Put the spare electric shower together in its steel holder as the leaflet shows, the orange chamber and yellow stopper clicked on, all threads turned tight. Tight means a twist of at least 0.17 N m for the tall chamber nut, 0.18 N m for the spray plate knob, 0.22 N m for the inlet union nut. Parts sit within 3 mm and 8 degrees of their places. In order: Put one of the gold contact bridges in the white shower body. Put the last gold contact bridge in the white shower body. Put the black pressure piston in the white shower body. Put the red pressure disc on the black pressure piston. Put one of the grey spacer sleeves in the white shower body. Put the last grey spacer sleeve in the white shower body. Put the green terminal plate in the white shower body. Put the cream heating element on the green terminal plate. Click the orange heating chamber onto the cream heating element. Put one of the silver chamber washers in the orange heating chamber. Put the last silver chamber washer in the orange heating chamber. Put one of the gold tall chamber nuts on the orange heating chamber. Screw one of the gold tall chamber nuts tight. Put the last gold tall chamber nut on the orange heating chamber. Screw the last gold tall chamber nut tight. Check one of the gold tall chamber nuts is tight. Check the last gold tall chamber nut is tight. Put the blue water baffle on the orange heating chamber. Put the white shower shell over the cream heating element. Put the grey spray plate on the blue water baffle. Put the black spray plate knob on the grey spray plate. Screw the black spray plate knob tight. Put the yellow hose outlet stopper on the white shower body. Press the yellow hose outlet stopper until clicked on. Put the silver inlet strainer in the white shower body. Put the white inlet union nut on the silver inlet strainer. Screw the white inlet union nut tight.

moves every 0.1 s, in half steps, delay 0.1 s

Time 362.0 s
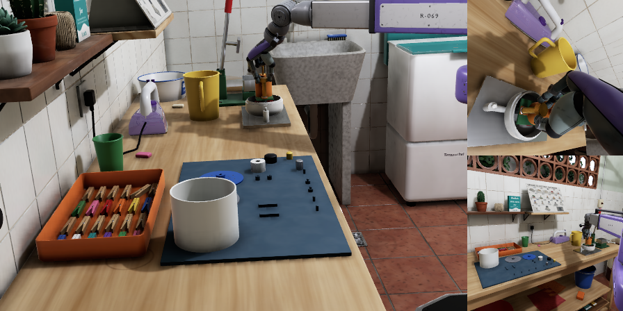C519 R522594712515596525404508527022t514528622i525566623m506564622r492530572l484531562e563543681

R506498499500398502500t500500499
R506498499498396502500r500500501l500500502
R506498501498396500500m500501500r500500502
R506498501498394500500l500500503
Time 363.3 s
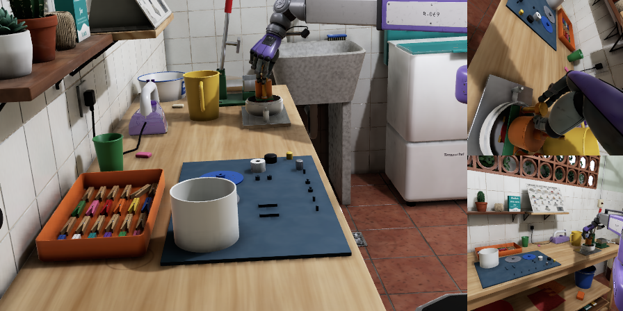C519 R522594712479596519452507412023t515528622i524567623m506566623r491532578l482531569e561543711

R500498498t500506500i500493499m500494500
Ri500497500m500494500
R500498498t500504499i499497500m500498499
Rt501511496i499494499m500496498r500499497l500500499
Rt502517493i498490498m500493496r500499496l501499496
R500498498500510500500r500499496
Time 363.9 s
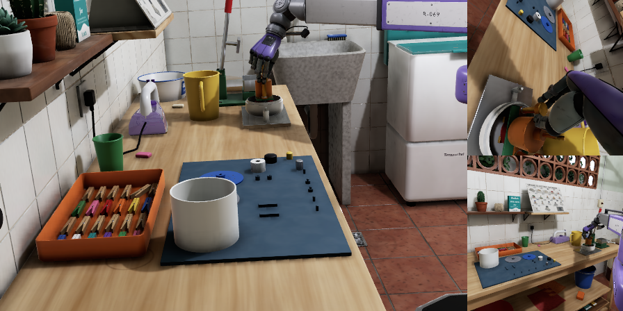C519 R522594712479596519452507412018t515531622i524564623m506563623r492531577l482532569e561543711

R500498498500530500500t502518494i499490498m499492497r500499496l502500496
R498498496500556500500t502518494r500499496l502500496
R496498496502580500500m499492497r500499496l501500496
R496498496502596500500t503520493i498490498m500492497r500499496l501499496
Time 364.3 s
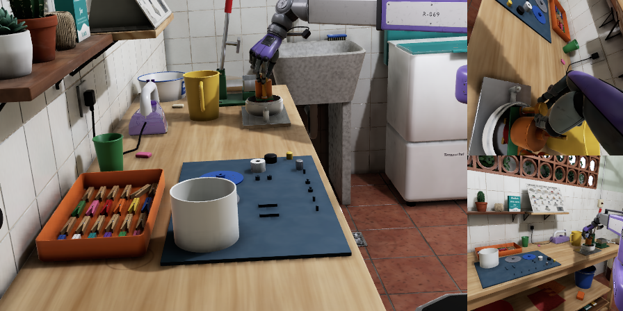C519 R522594712485596523432507427016t514531622i525563623m506562623r492530573l484531563e565543704

R496498498502604500500r500499496l500499496
R496498498502604502500r500499496l500500497
R496498500502604502500t503520492r500499496
R496498500502602500500r500500496l500501498
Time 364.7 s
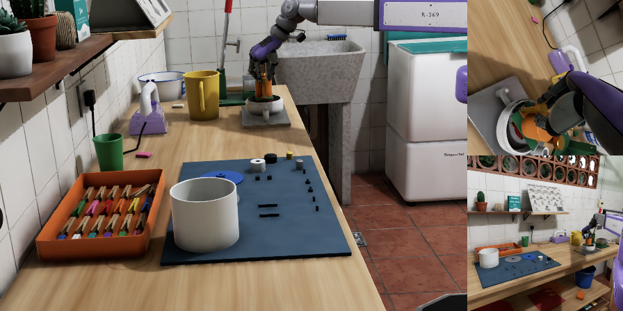C519 R522594712504596527401507488016t514531622i525563623m506562623r492529568l483531558e566543688

R496498502502604500500
R496498502504592500500t502510497i499495499m500496499r500500499l501500500
R498498502504576500500t500500501i499500500m500501500r500500502l500500501
Rt500499500i500501500
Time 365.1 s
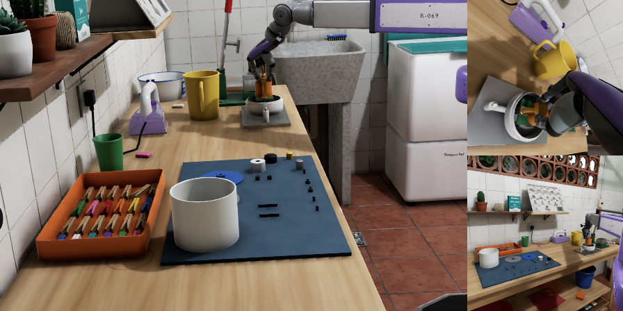C519 R522594712519596520414507551017t514530622i525563623m506562623r492529566l483531557e558543677

R500498498502494498500i500501500l500500501
R502500496500452498500t501500499i500501500m500501500
R504500496500420498500i500502500m500502500
R506500497500404500500t501498499i500503500m500504500
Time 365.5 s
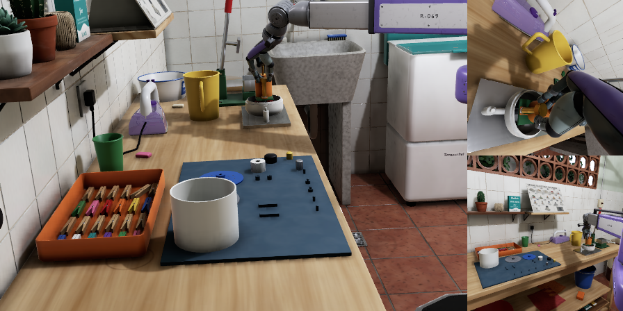C519 R521594712518596522410507543021t514528622i525564623m506564623r492529568l483531558e561543680

R506498497500396502500i500503500
R506498499498394502500m500501500r500500501l500500502
R506498501498394500500t500501500r500500503l499501504
R506498503498394500500i499499500r499501506l499500507
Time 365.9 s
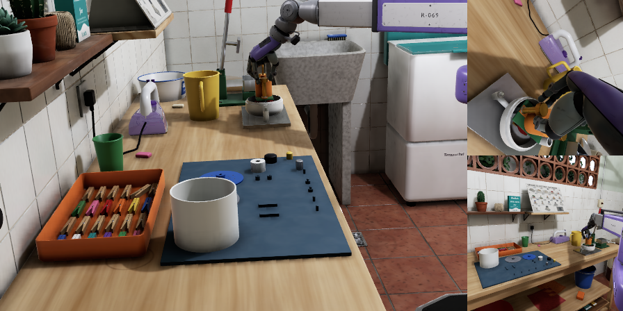C519 R522594712500596529403508476026t515526622i525568623m506567623r492529569l483531559e567543694

R504498502498394502500r499502506l500500504
R504498502498406502500t500503500i499495500m500497500r499502507l500501509
R504498500498424500500t500505500i500493499m500495500
R502498500498462500500m500495500
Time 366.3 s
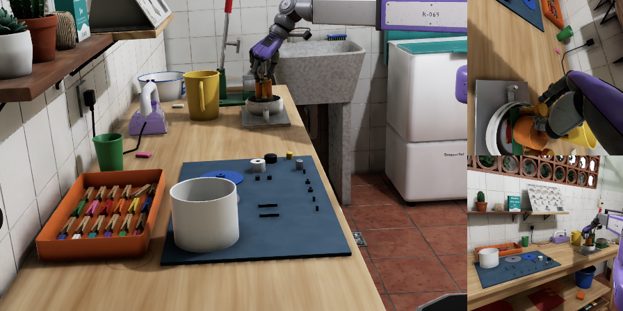C519 R522594712482596523439508421021t515529622i524565623m506565623r491531577l482532567e563543708

R500498500498506500500t500499500i500499500m500495500
R500500498498548500500t501507498i499497500m500498499r500500498
R498500496500578498500t501514495i498493498m500495497r501499496l501500497
R498500498500596500500t502518494i498490498m500493496l501499496
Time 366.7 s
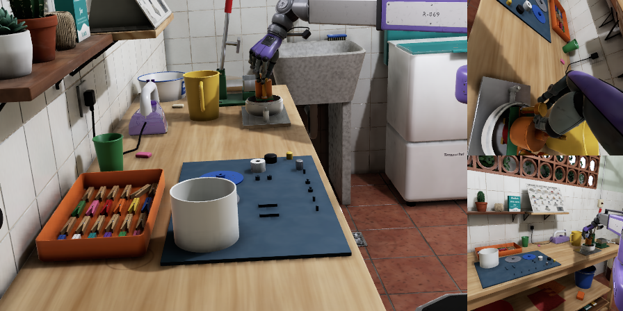C519 R522594712485596524432507427018t515530622i524564623m506562623r491531578l482532570e565543704

R496498498500604500500i498489497m500492496r500499496
R496498498502604500500t503517494r500499496l501499496
R496498500502604500500r500499496
R496498500502604500500r500499496l501500496
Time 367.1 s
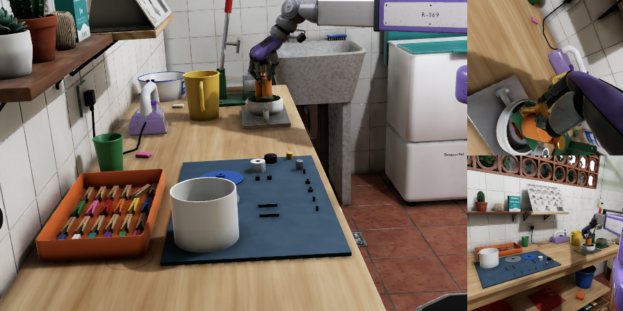C519 R522594712504596527401508488017t514531622i524563623m506562622r492530574l483531564e566543688

R496498502502604500500r500499496l501500496
R496498502504592500500t502509498i499495499m500496499r500500499l500500499
R498496502504574500500t499500500i500500501m500501500r500501502l500500502
Rt500499500i500501500
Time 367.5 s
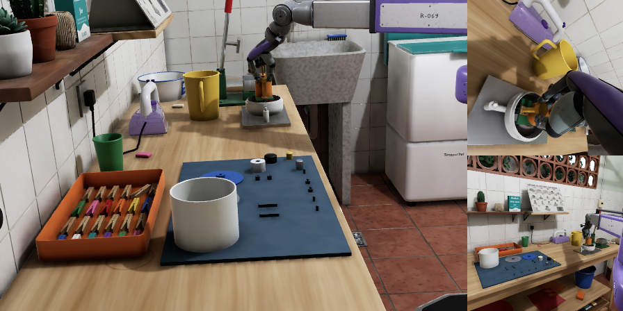C519 R522594712519596520414507550018t514530622i524564623m507562622r492529571l483531561e558543678

R500498498502496498500i500501500m500501500l500500502
R502500496500452498500i500501500m500501500
R504500496500420500500t501500500
R506498497500404500500m500501500
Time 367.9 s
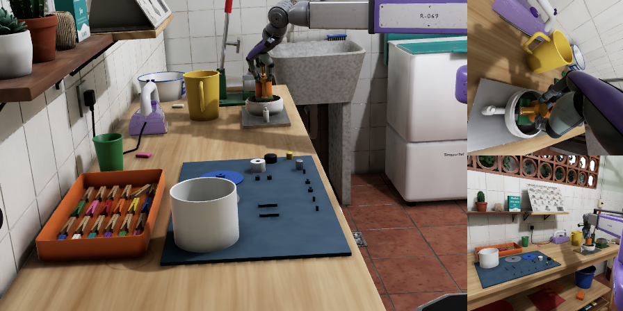C519 R522594712520596521413508548021t514528622i524565623m507564623r492530573l483531563e559543678

R506498497500398502500t500500499
R504498498498396502500
R506498501498396502500
R506498501498396500500
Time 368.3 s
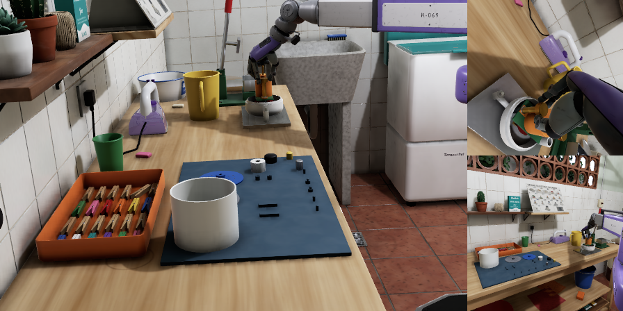C519 R522594712500596529403508475022t514528621i524566623m507565623r492530573l483531563e567543694

R506498503498394500500
R504498502498404502500
R502498502498426502500
R502498500498450500500i500500499
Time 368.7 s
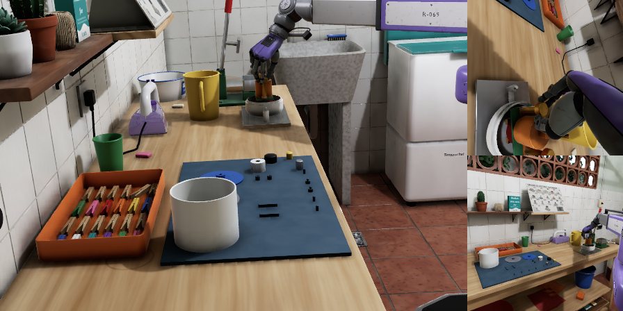C519 R522594712482596523439507421022t514528621i524566623m507565623r492530573l483531563e563543709

hold
hold
hold
hold
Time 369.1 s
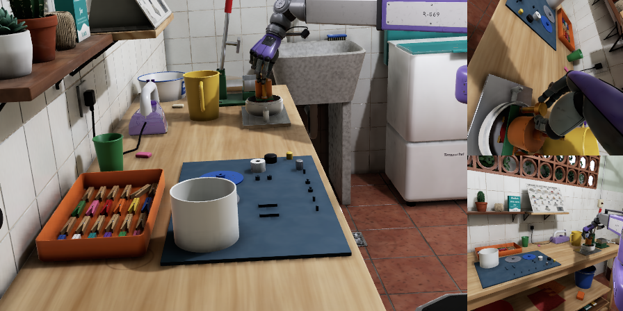C519 R522594712479596519452507413022t514528621i524566622m507565623r492530573l483531563e561543711

R502498498t501502501i500500501m500497500r500501505l499502508
Rt501503501i500499501m500496500
Rt501504501i500496500m500496500
Rt501500500i500493499m500501500
Rt500502500i500498500m500499500
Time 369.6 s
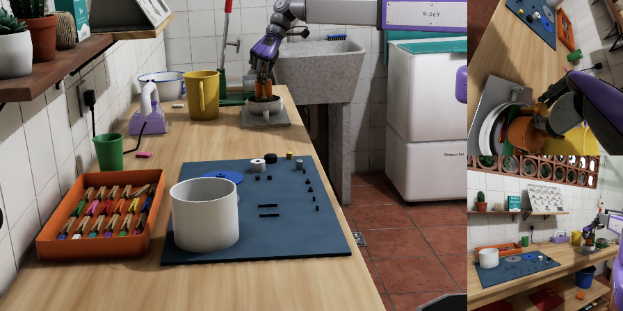C519 R522594712479596519452507413019t515529623i524564623m507563623r492531578l482532571e561543711

Rt501509497i499496499m499495498r500500498l500500499
Rt501515495i498494499m499492497r500499496l501499496
Ri498492498l502499496
R500498498500510500500r500499496l502499496
R500498496500528500500t502513496r500499496l501499496
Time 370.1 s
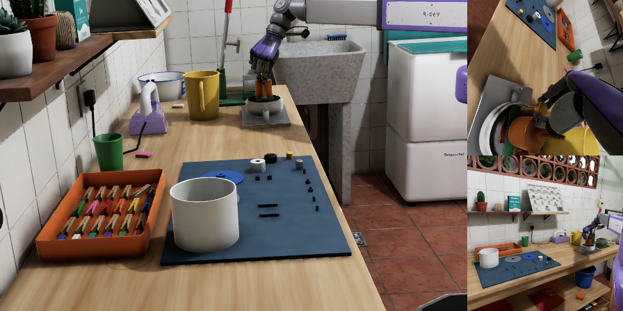C519 R522594712479596519450507413017t514531622i524564623m506562623r492530575l483531566e562543711

R498498496500554500500r500499496l501499496
R498498496502580500500r500499496l501499496
R496498496502598500500t502515495i499492498m500492497r500499496l501500496
R496498498502604500500t502517494i499491498r500499496
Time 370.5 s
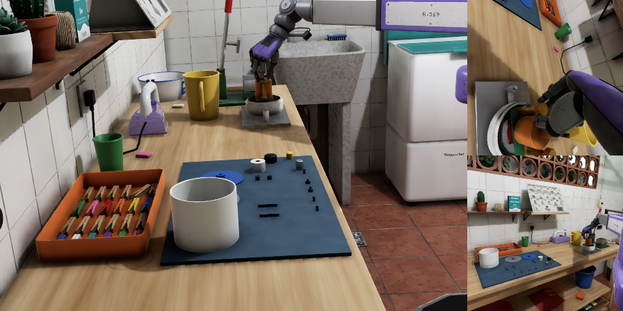C519 R522594712491596527416507446017t514531622i524564623m506562623r492529570l484530561e567543700

R496498498502604500500t503519493i499490498m500491496r500499496l500500498
R496498500502604500500i498490498r500499496l500500498
R496498500502604500500r500500496
R496498502502604500500l500501499
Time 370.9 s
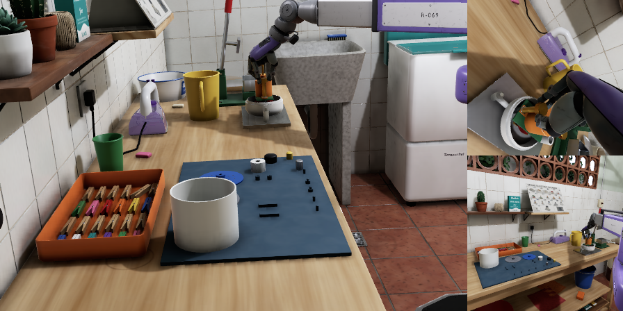C519 R522594712511596525401508514016t514531622i524563623m506562623r492528566l483530558e565543684

R498498502504592500500t502510497i499495499m500495498r500500499
R498498502504574500500t500501500i501500500m500501500r500500501l500500501
Rt500499500i500501500
R500498498502494500500i500501500m500501500r500500501
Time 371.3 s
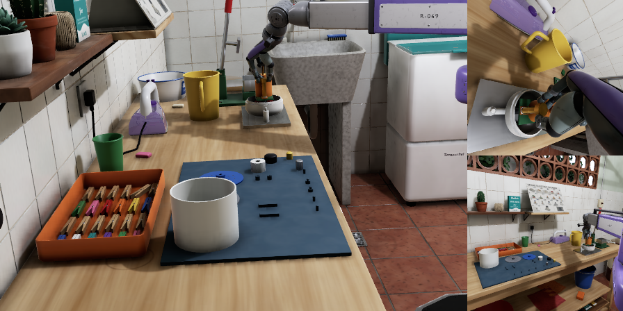C519 R522594712521596518420507560019t513529622i525564623m506563623r492528567l483531558e557543677

R502500496500452498500t501500499i500501500m500501500
R504500496500420498500i500501500m500502500
R506498497500404500500t501498500i500503500m500503500
R506498497500396502500t500498500m500502500
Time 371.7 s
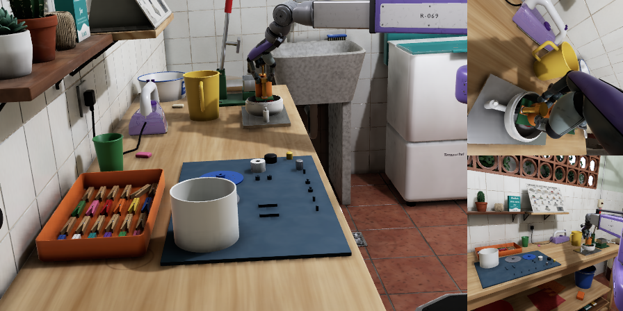C519 R522594712515596525404508527022t514528622i525565623m506565623r492528567l483530558e561543680

R506498499498396502500t500499500i500501500
R506498501498396502500t500501500i499501500r499501504l500500502
R506498503498394502500t501501500i499500500r499501506l499501509
R504498502498394502500t501501500l499501507
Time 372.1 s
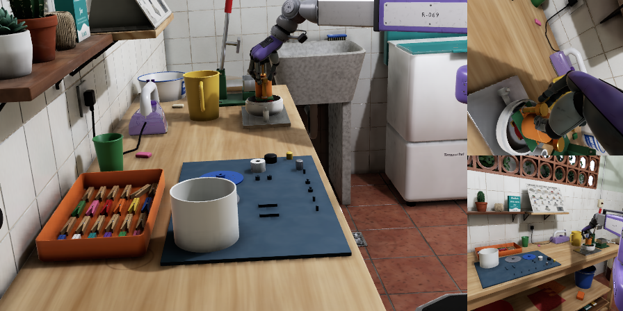C519 R522594712493596528413508451024t514528622i524567623m506566623r492529571l483530561e567543698

R504498502498406500500t501503500i500495500m500497500r500503507l499502510
R502498502498426500500t501505500i500494500m500495500r500502505
R502498500i500494499m500495500
R500498498498504500500t500501500i500498500m500499500
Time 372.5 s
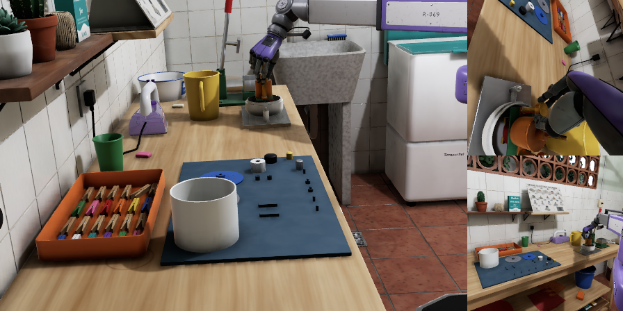C519 R522594712480596521448507415019t516530622i524564623m506563623r492531578l482532570e562543710

R500498498498548500500t500508497i499495499m500497498r500500499l501500500
R498500498500580500500t501515495i498492499m500494497r500499496l501499496
R496498498500596500500t502519493i498490498m500491496l502499496
R496498498502602500500t503517494r500499496l502499496
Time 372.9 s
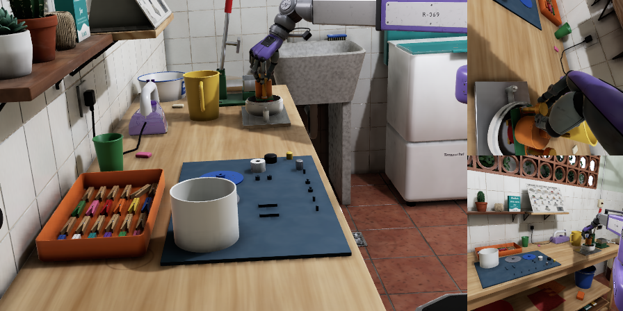C519 R522594712492596526416507447017t513531622i524563623m507563623r492530575l482531567e567543700

R496498500502604500500m499492497r500499496l502500496
R496498500502604500500t506517494r500499496l501499496
R496498502502604500500r500499496l501499496
R496498502504604500500t508517494r500499496l500499496
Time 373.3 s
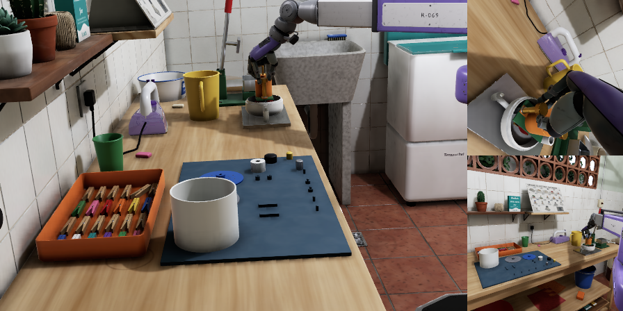C519 R522594712511596525401508514016t510531621i525563623m506562622r492529571l484530562e565543685

R498498502504594500500t509517493r500499496
R498498500504576500500t510518493i498490497m500495498r500499496
R498498498502548498500t511518493m500497498r500499496l501501498
R498496496502524498500
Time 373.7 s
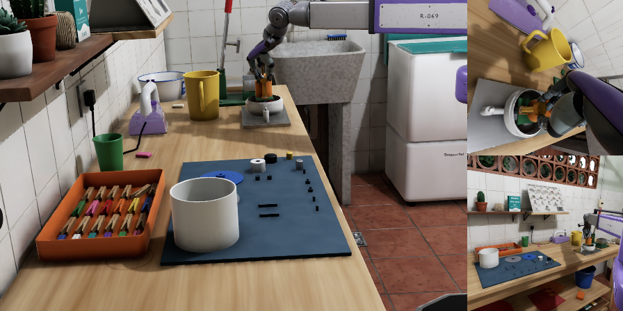C519 R522594713521596517421507561013t510532621i525563623m506558621r492528567l483530558e557543677

hold
Rt513517494i497489498m500499500r500501497
hold
Rt511513496i498491498r500500499
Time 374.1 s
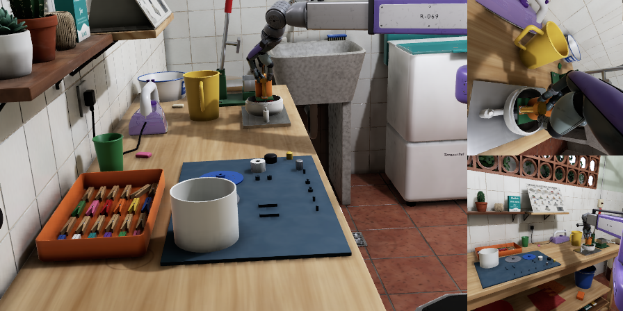C519 R522594713522596517423506564014t510533621i524563623m506559621r492528565l484531557e556543676

Rt504504499i500497499m500499499
Rt499500500i501500500m500500499r500500501
Ri500501500
Rt500500499i500501500m500501500
Rt501500499i500501500m500501500
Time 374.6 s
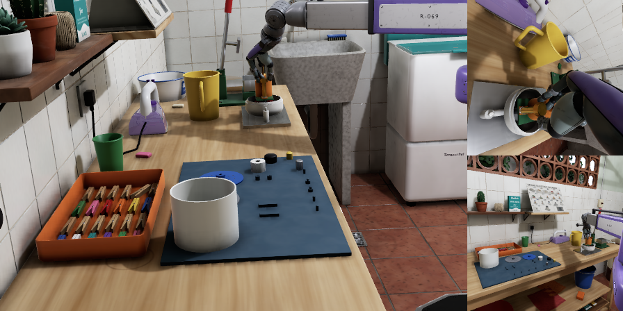C519 R522594712522596517423507564017t508530622i525565623m506561621r492528566l484531557e556543676

Rt501498500i500503500m500503500
Rt501497500i500504500m500504500
R500500498t501497500i500502500
Rt501497500m500501500r500500501l500500502
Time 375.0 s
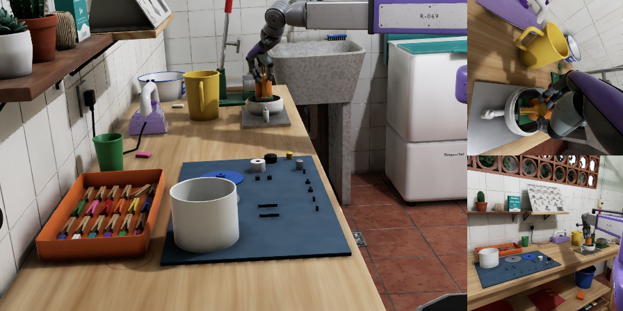C519 R522594712523596517423507564024t509527621i525568623m506565621r492528566l484531557e556543676

R502498498500496500500t503499500i499500500m500502501r499502505l500499505
R502498498500482500500t504500501r499501506l499500508
R502498498500462500500t504500501m500503502r500501504l499500506
R504500496498434500500i500501500r500501503
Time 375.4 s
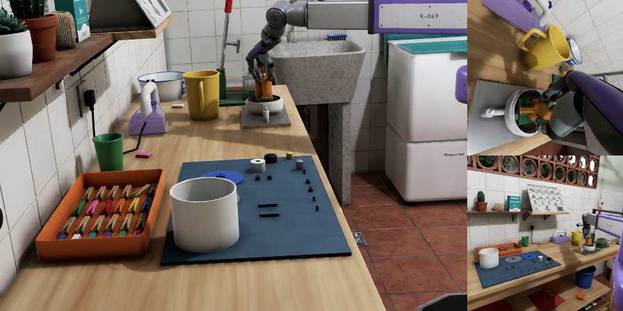C519 R522594712521596520416507554026t513526622i524568623m506567622r492529573l483530564e558543677

R504498496498414500500r500501503l499502505
R506498499500404502500t501500500
R506498499500402502500r500501503l500502504
R506498499500400502500
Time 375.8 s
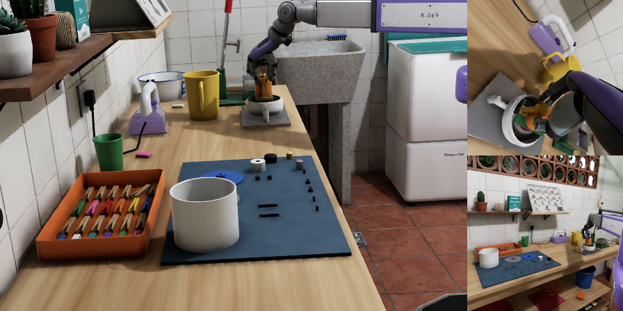C519 R522594712506596528400508497027t515526622i524569623m506568623r492531576l482532568e566543687

R504498498498402502500
R504498500498418502500l500500501
R504498500498440500500l500500501
R502498498498466500500
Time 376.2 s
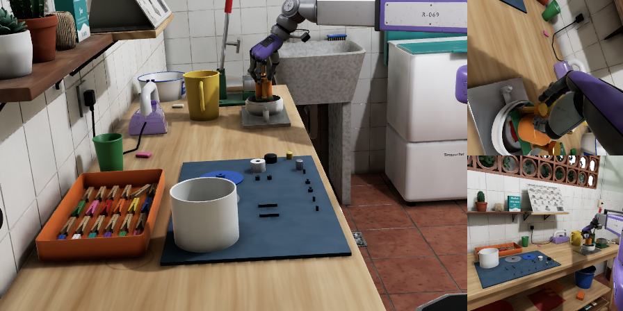C519 R522594712490596527417507444027t515526622i524569623m506568623r492531578l482532570e567543700

Rl500500501
R500500498
hold
hold
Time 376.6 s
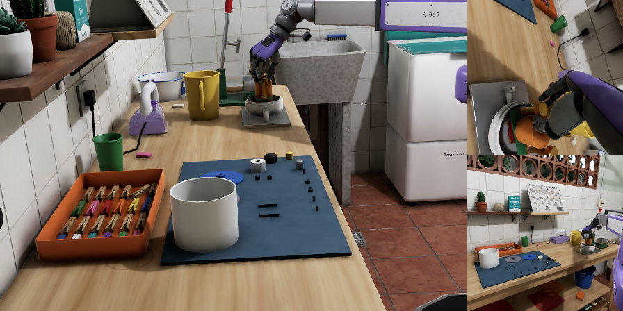C519 R522594712488596526421507439027t515526622i524569623m506568623r492531578l482532570e566543702

hold
Rt500502500i500497500m501497500
Rt500505500i500493500m501494500
Rt500505500m500494500
Rt500505500i500494499m500494500
Rt500502499i499498499m500498499
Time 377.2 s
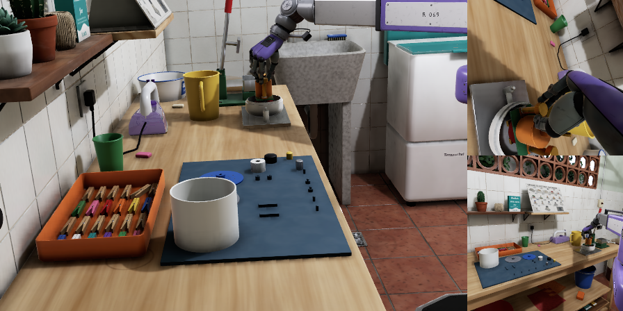C519 R522594712488596526421507439020t515529622i524564623m507564623r492531578l482532570e566543702

Rt501513496i498493499m500494497r500500498l501500499
R502498500t503524490i497488497m499489494r500499496l502499496
Rt504530487i497484496m499485493
R502498498500502500500i498484495r500499496l502499496
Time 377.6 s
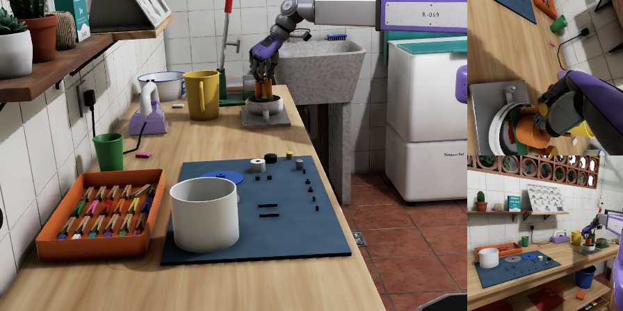C519 R522594712488596526421507439017t515531622i524564623m506562623r492531575l482532568e566543702

R500496498500510500500i498483495m499485493r500499496l501499496
R500496498500518500500r500499496l501499496
R500496498500532500500r500499496l501500496
R500496498502542500500t504529486r500499496l501500497
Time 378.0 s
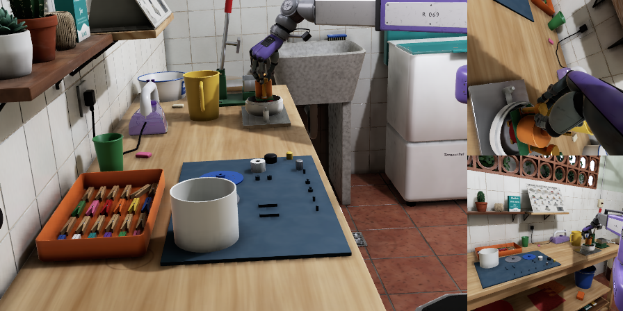C519 R522594712491596526416506446015t514531622i525562623m506561622r492529571l483530562e567543699

R498496498502548500500r500499496l501500497
R498496498502548500500t507529486r500499496
R498496498500548500500r500500496l500500498
R498496498502548500500
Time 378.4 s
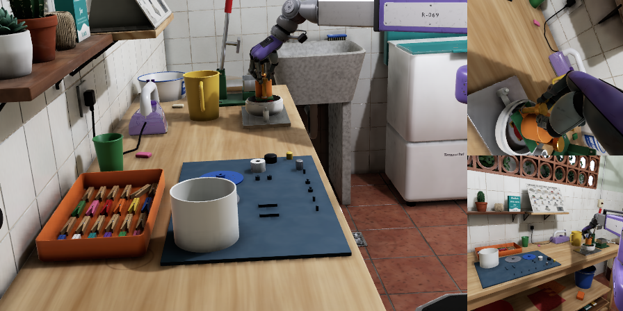C519 R522594712499596528403507475014t510532622i525561623m506561622r492528567l484530559e568543692

R500496500502548500500t511529486r500500497l500501499
R500496498502548498500
R500496498502540498500t513529486i496484495m500488495r499500497
R500496496502530498500
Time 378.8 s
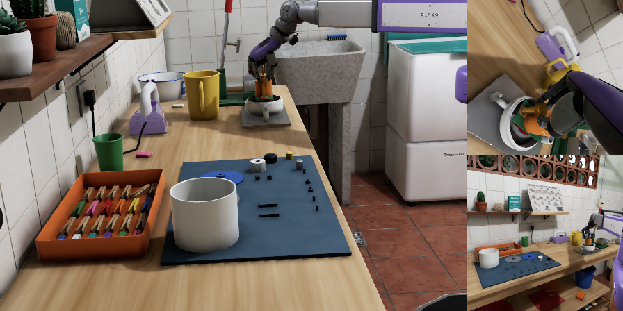C519 R522594712508596526400507506013t509532621i525562623m506559622r492528565l483531557e565543685

R501496494502516500500
R503496494t514529486i495483494m499490495
R503496494500502498500
Rt515529485i496482494
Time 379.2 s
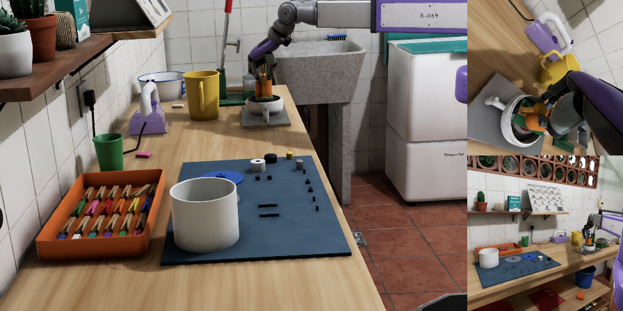C519 R522594712510596526402506516013t509533621i524562623m506558622r492528564l483531556e565543684

hold
Rt508515495i498490498m500496499r500500499
Rt499500500i499500500m500501501r501500500l501500500
Rt499499500m500502500r499500500l500500499
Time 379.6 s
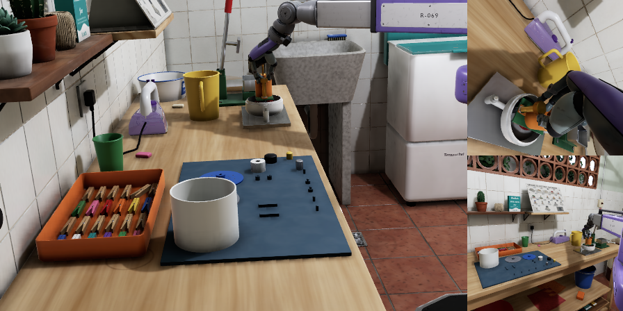C519 R522594713511596526402507517013t511533621i525564623m506558622r492528564l483531556e565543684

Rt499499500i499500500r499500500l499500500
Ri500500499m500501499l500500501
Rt501499500i500501500l500500501
Rt501496499i500505499m500504499l501500501
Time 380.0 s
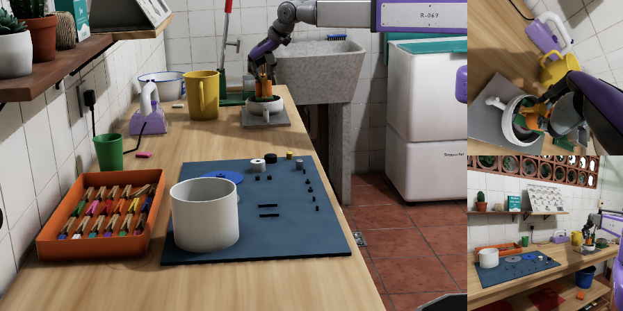C519 R522594712511596526402507517018t509530622i524565623m506562622r491528565l482531556e565543683

Rt504492500i500509499m501509500r500501505l501500505
Rt505494500i500507499m501510500r500501506l500500509
Rt504498501i500502500m500505501l500500508
Rr500502506l500501507
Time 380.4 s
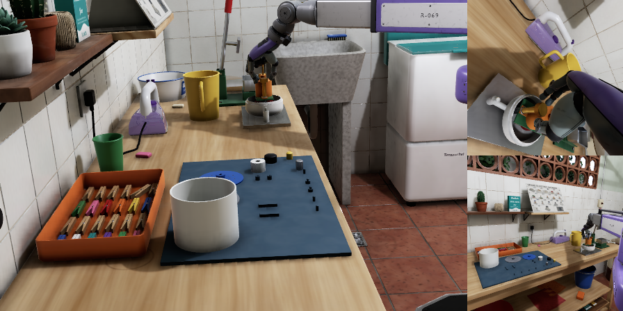C519 R522594712511596526402507517033t513523622i524573622m507571622r492529571l482531563e564543683

Ri500497501r500502505
Rt501501500i500498500r500501503l500502504
Rr500501503l500501502
Rl500501502
R500496498
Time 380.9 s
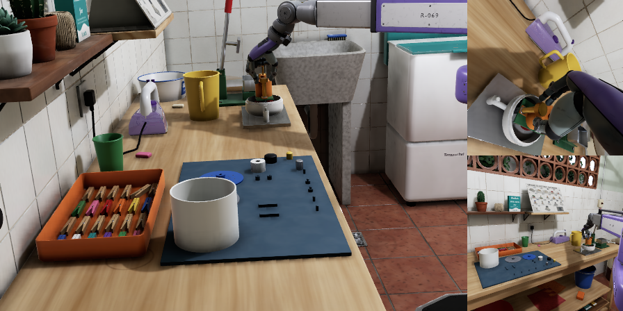C519 R522594712511596526402507517031t514525622i524570623m506571623r492531577l482532569e565543683

R500482500500498500500l500500502
R502466504498496500500
R502468516494484499500
R501480528488472499500
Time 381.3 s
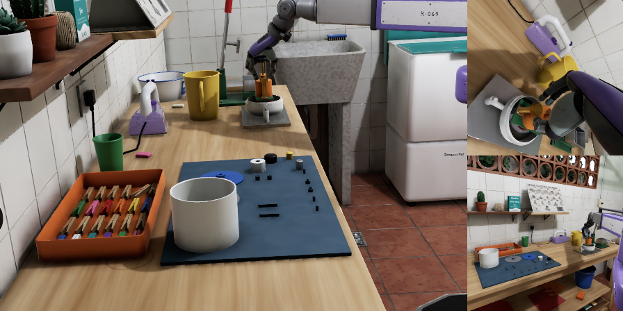C519 R522589713511596525401508512030t515525622i524570623m506571623r492532578l482532570e565539686

R500490538484464498500
R499492542484462496500
R501494542484462496500
R500494540484462498500
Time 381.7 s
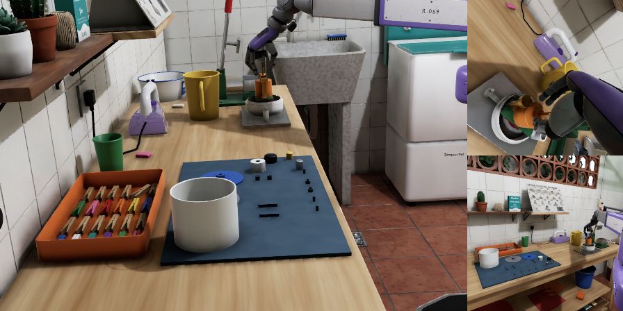C519 R522588720508598518401510490030t515525622i524570623m506571623r492532578l482532570e564537698

R501496542482462498500
R499496542482462496500
R500500538484464496500
R500504534486468496500
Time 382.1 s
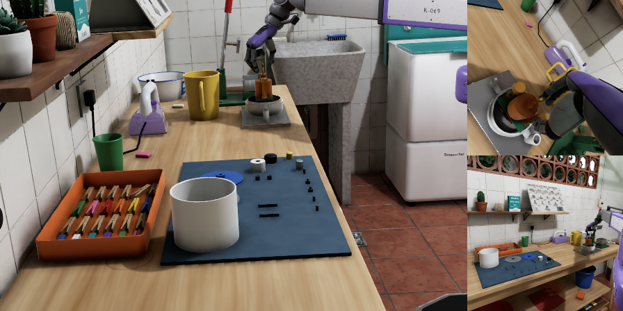C519 R522588729506600508408509461030t515525622i524570623m506571623r492532578l482532570e560537721

R501512524490476499500
R500518514494486499500
R502524504
R500526500
